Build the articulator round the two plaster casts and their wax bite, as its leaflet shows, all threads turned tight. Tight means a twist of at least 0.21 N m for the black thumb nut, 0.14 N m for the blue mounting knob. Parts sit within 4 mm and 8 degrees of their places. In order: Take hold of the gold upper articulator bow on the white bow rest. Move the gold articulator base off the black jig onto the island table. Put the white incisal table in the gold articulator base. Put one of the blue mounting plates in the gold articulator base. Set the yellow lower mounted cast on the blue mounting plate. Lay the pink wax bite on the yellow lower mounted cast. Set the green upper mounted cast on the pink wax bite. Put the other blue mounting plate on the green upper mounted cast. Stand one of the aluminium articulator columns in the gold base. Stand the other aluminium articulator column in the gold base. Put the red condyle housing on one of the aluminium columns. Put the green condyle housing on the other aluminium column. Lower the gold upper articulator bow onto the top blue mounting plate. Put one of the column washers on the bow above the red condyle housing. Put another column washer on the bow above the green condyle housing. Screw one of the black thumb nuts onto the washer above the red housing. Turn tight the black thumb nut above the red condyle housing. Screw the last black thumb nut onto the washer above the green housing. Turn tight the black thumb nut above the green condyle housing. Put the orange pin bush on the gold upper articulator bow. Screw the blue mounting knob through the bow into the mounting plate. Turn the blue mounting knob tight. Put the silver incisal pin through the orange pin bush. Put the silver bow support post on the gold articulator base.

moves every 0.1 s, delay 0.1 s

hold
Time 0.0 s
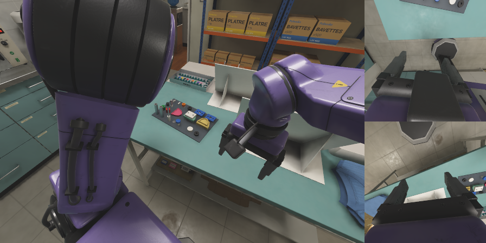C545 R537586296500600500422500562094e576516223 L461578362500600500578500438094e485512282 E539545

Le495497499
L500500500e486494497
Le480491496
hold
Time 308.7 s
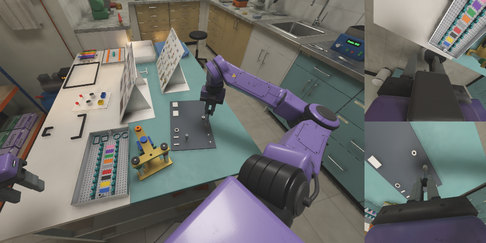C549 R530621367500600500596500474015e597583321 L399604275500600500585500552042e390535193 E460549

R489454496
R471455490
R452463484
R439473478
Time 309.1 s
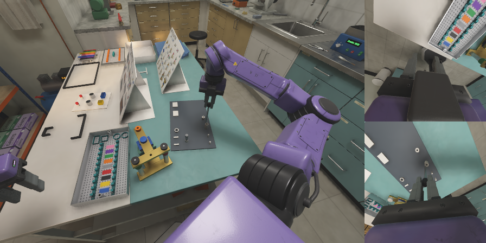C549 R524607366501600500596499474015e593572326 L399604275500600500585500552042e390535193 E460549

R433477477
R432480476
R432480476
R432480476
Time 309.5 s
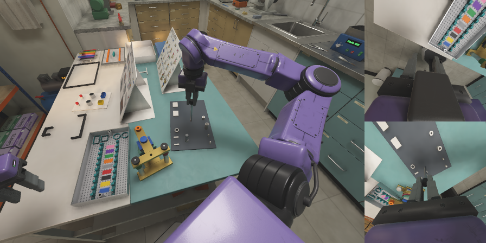C549 R503599358502600500596498474015e579553332 L399604275500600500585500552042e390535193 E460549

R432480476
R432481476
R432481476e441479507
R433481476
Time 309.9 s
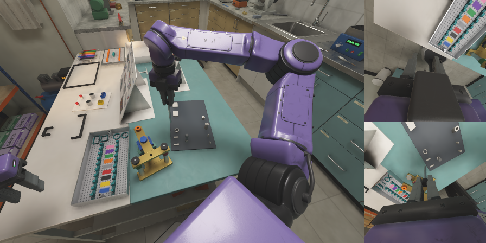C549 R480592350502600500596498474015e559542335 L399604275500600500585500552042e390535193 E460549

R436481477
R445484481
R456487485
R470491490
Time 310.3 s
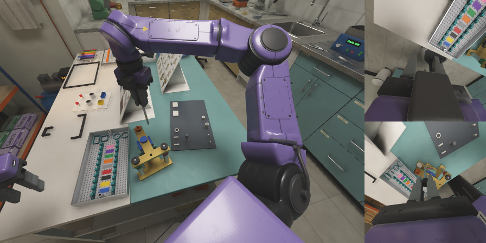C549 R459586342501600500596499474015e541538335 L399604275500600500585500552042e390535193 E460549

R481495494
R491497497
hold
hold
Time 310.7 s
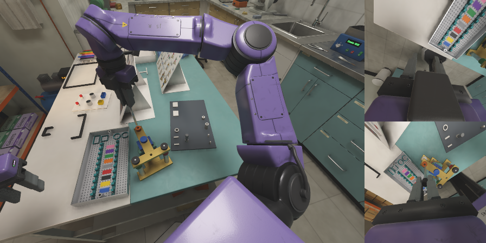C549 R453584340501600500596499474015e536537334 L399604275500600500585500552042e390535193 E460549

R500500500
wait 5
R501506502
R502512504500501501500
R502515504
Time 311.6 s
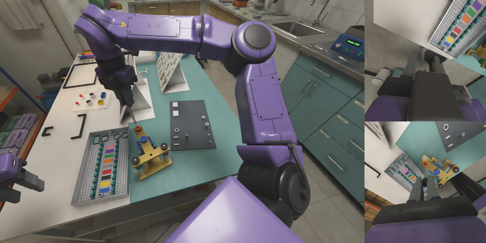C549 R453585340500600500596500474015e536538334 L399604275500600500585500552042e390535193 E460549

R501514503
R500511501
R500510499
R500507499
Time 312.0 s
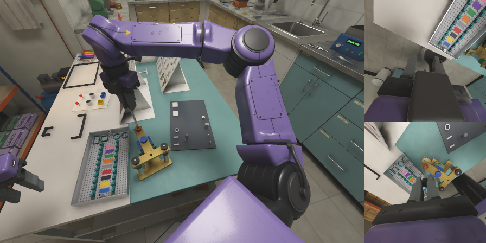C549 R453590341500600500596500473015e537540335 L399604275500600500585500552042e390535193 E460549

hold
hold
hold
hold
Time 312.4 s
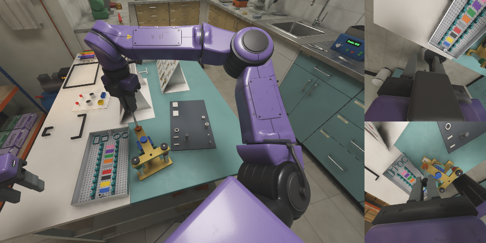C549 R453591341500600500596500473015e537540336 L399604275500600500585500552042e390535193 E460549

R500508500
R500518500
R500529500
R500534500
R500537500
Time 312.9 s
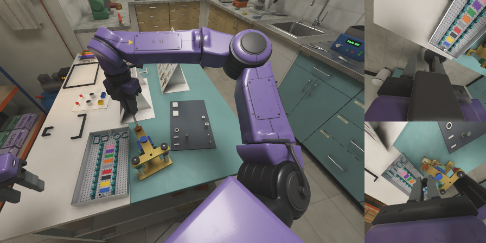C549 R453597341500600500596500473015e537543338 L399604275500600500585500552042e390535193 E460549

R500537500
R500536500
R501533499
R501527499
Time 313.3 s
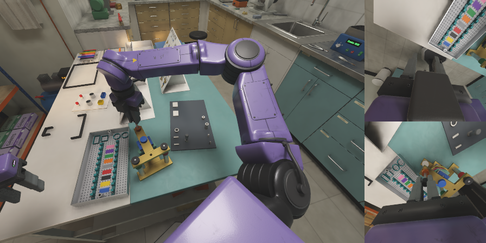C549 R453610341500600500596500473015e537549340 L399604275500600500585500552042e390535193 E460549

R500519500
R500511500
hold
hold
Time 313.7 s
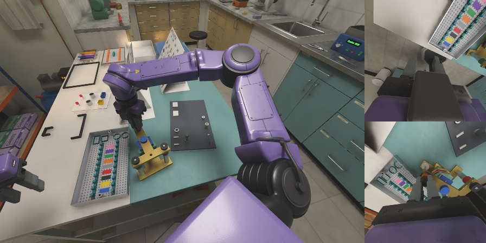C549 R453616341500600500596500473015e537551341 L399604275500600500585500552042e390535193 E460549

hold
R500500500499499500510
R500500500499499500509
hold
